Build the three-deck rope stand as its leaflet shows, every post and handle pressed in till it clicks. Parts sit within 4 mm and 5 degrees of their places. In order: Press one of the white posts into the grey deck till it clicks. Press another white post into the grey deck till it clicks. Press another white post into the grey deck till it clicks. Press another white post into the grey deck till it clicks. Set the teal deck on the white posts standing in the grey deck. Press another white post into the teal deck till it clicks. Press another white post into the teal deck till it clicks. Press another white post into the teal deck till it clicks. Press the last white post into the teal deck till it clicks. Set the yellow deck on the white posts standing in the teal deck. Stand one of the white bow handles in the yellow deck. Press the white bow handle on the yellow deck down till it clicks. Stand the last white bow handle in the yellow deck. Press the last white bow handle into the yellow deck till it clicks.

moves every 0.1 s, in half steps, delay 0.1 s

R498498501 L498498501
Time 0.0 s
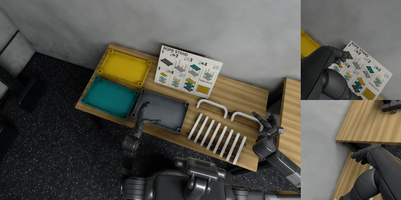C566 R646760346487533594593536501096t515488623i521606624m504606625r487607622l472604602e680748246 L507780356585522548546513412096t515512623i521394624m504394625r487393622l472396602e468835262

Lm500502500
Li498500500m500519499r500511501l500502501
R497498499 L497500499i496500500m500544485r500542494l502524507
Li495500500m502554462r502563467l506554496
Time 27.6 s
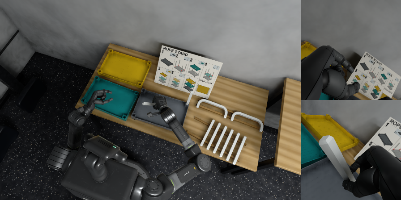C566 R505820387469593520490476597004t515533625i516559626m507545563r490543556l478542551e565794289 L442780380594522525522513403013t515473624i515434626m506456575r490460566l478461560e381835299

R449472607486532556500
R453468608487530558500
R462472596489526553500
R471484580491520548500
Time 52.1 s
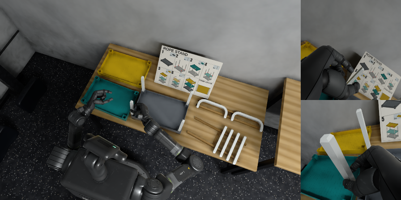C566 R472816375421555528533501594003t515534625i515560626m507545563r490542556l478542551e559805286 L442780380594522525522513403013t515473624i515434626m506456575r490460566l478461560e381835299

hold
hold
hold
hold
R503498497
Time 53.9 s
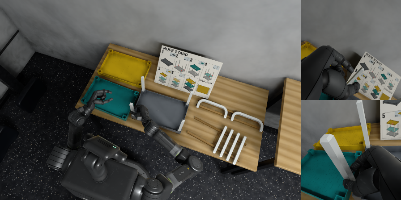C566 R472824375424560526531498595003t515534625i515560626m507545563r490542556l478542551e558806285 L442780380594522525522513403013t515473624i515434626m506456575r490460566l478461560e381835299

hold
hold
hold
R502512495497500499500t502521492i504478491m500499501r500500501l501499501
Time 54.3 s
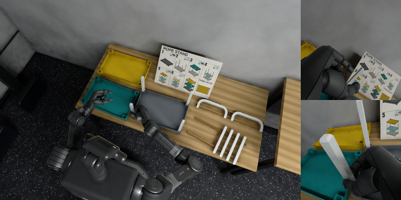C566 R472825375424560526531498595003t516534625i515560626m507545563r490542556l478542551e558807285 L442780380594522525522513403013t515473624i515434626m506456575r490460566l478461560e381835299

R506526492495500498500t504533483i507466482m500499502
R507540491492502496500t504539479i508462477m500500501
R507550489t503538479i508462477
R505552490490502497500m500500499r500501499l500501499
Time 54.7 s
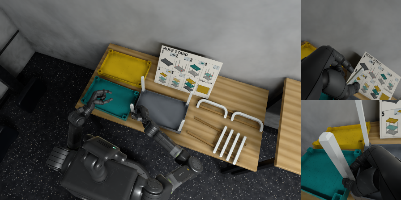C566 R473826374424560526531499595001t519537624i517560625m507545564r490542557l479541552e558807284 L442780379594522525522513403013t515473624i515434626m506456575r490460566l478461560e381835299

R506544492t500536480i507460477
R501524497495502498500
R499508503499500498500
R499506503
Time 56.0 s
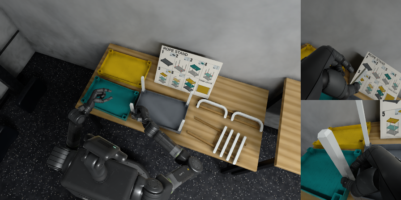C566 R472827374424560526531498595004t522535624i516563626m507545563r490543556l478542551e558807284 L440783384593526526522517404013t515473624i515434626m506456575r490460566l478461560e379835300

R502500499t500501499i500501500 L475538560511498524500
R517498494t498495500i500504500m500500502r500499502l500499501 L473544562511498526500
R534498488t496493501i500502500m500500504r500497503l500498503 L471546563514498527500
R549496483t494493501m500500506r500497504l501498506 L470550564514496529500
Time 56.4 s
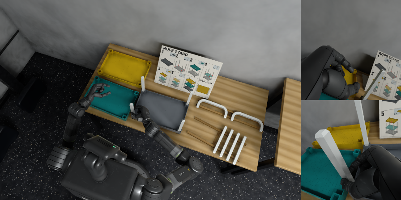C566 R474827374424560526531498595008t521532623i516566626m507545564r490542557l478542551e559807284 L435792397587539529519528406013t515473624i515434626m506456575r490460566l478461560e372832305

R551494476t496496501m499500506r500499506l500499503 L470554564513496531500
R526498459494500494500t498499500m499501504l500500502 L469558558513496536500
R494506443487500488500t499500500m500500502r500500502l500500502e514488486 L466562554514496540500
R457516426483498481500m500500502r500500502e494504506 L467564556515496543500
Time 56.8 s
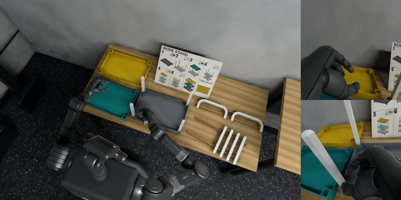C566 R482827367426563524531500595014t516527624i516567626m506545571r490540563l478540556e566803277 L428805410575555536512541410013t515473624i515434626m506456575r490460566l478461560e364827309

R433524420479496476500m500500502r500500502e471520527 L472564559513500544500
R416528436479498471500m500500502l500500502e442536557 L477562566511502543500
R408528469482502468500r500500501e414538581 L479558571509504543500
R398528506485508465500m500499501e381534606 L479554571510506545500
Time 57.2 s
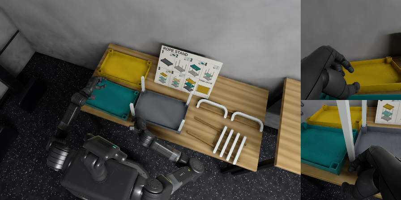C566 R468833354438577514531507595014t515527624i516567626m506544573r490540565l478540558e560806282 L422819424556572541498551414013t515473624i515434626m506456575r490460566l478461560e359822316

R393526534490510459500m500499501l501499501e355520619 L474552571510506545500
R404514553495508449500e348492622 L470550566509504543500
R421502564498506441500e349464613 L469544562508502542500
R442494565501502438500e369438597 L476538547506502534500
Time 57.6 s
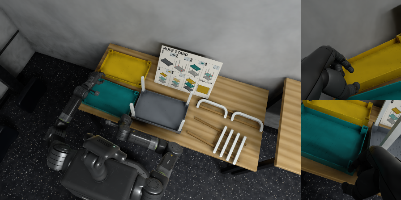C566 R449838362467594511538503592013t515527624i516567626m506543574r490540566l479539560e533810305 L415831439533584544478552418013t515473624i515434626m506456575r490460566l478461560e358815328

R458496562503500442500e387434576 L484536531505502526500
R476506547504500458500 L491532516503502516500
R487516528503500473500 L496528508
R496518512 L501518502501500502500
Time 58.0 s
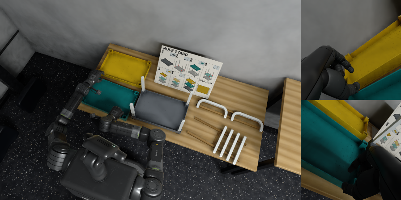C566 R443839373502599513537488592013t515527624i516567626m506543574r490540566l479539560e510799321 L411839445519587546468550420013t515473624i515434626m506456575r490460566l478461560e360812333

R499514503501500496500 L502510499501500502500
R499510498
R499502498
hold
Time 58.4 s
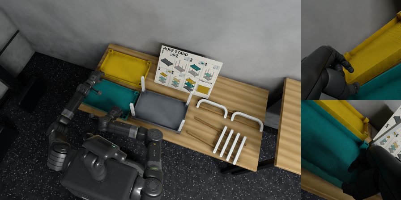C566 R442842374505599513537486592013t515527624i516567626m506543574r490540566l479539560e506799321 L411841446519587546468550420013t515473624i515434626m506456575r490460566l478461560e361813333

hold
hold
hold
L503496497
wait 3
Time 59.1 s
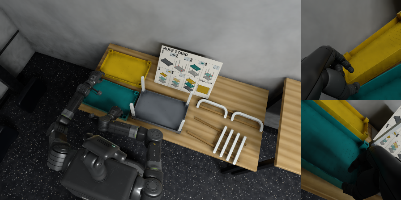C566 R442842374505599513537486592013t515527624i516567626m506543574r490540566l479539560e506799321 L411841446519587546468550420013t515473624i515434626m506456575r490460566l478461560e361813333

R502512499 L502510499
R502526499 L500526500
R504542499 L500542500
R502546499 L500544500
R501538497e495510493 L501536497
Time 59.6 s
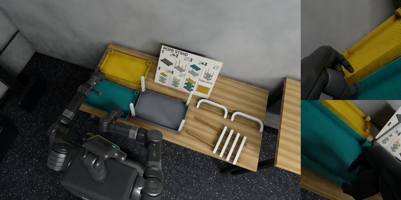C566 R442847375505599513537486592013t515527624i516567626m506543574r490540566l479539560e506801320 L411846446519587546468550420013t515473624i515434626m506456575r490460566l478461560e362813333

R499522498 L501522497
R501508497 L501508497
R501502497
hold
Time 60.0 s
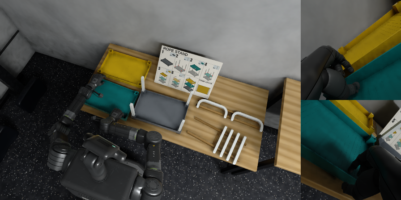C566 R442853375505599513537486592013t515527624i516567626m506543574r490540566l479539560e506803318 L411852446519586547468550420012t515472624i515434626m506456575r490460566l478461560e364814333

Rt500502500i500496499 Lt500498500i500504499
Rt500504500i500494499 Lt500496501i500507500
Rt500504500i500495500
Rt500504500i500496500 Lt500496500i501505500
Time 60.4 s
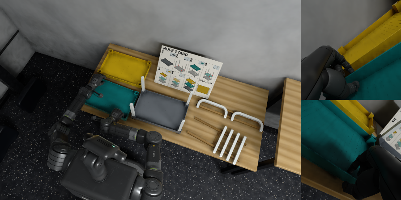C566 R442853375505599513537486592008t515530624i516562625m506543574r490540566l479539560e506803318 L411852446519587546468550420007t515469625i515438626m506456575r490460566l478461560e364814333

Rt499504500i500496500 Lt500494500i501507500
Ri500495500 Li501506500
Rt500504500 Lt500495500i501507500
Rt500504500i500495500 Lt500498499i500504499
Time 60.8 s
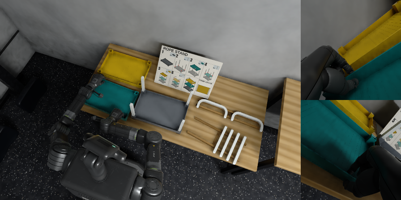C566 R442853375505599513537486592001t515534624i516557626m506543574r490540566l479539560e506803318 L411852446519587546468550420000t515464625i516445626m506456575r490460566l478461560e364814333

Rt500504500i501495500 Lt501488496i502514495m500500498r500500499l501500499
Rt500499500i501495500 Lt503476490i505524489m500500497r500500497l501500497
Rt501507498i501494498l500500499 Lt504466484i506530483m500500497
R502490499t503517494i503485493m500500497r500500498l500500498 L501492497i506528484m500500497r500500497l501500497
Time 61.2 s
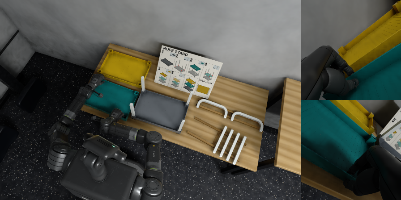C566 R442853374505599513537486592000t514535625i517552626m506543574r490540566l479539560e506803318 L411852446519587546468550419000t515464624i517449625m506456572r490460564l479461558e364814333

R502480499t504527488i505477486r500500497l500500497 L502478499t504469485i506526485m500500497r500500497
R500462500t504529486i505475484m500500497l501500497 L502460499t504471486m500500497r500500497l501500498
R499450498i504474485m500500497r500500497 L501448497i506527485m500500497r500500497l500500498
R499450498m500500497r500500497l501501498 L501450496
